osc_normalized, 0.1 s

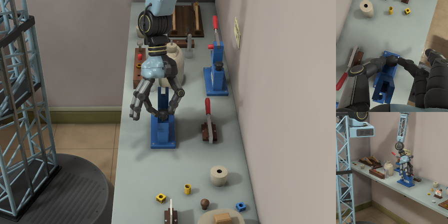R 539 -3 139, 26 -38 -89, -79 -61 4, 27, tips 0 -27 175, 30 95 176, 0 23 178, -30 94 176. Base. Camera 1033 -1218 1136, -29 74 -61, 93 37 1

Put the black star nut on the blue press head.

[0.000, 0.003, -0.013, 0.000, 0.000, 0.000, 0.84, 0.000, 0.000, 0.000, 0.000, 0.000, 0.000, 0.000, 0.000, 0.000, 0.000, 0.000, 0.000, 0.000, 0.000, 0.000]
